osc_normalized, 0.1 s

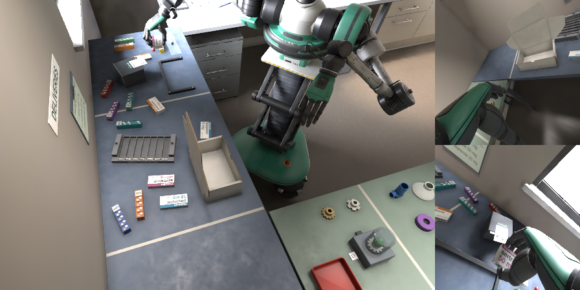R 323 -569 157, 0 1 -100, 73 -68 -1, 41, tips 16 18 124, 21 75 125, 4 74 125, -13 73 122, -28 70 110. L 421 206 212, 0 0 -100, -100 0 0, 96, tips 15 12 123, 21 -106 124, 4 -106 125, -12 -107 122, -28 -104 102. Base. Camera 1207 335 922, -53 -34 -78, -54 84 1

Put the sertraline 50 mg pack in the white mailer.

[0.053, 0.084, 0.008, 0.002, -0.002, 0.114, 0.45, 0.000, 0.000, 0.000, 0.000, 0.000, 0.000, 0.000, 0.000, 0.000, 0.000, 0.000, 0.000, 0.000, 0.000, 0.000, 0.000, 0.000, 0.000, 0.000, 0.000, 0.000, -1.00, 0.000, 0.000, 0.000, 0.000, 0.000, 0.000, 0.000, 0.000, 0.000, 0.000, 0.000, 0.000, 0.000, 0.000, 0.000, 0.000, 0.000, 0.000]
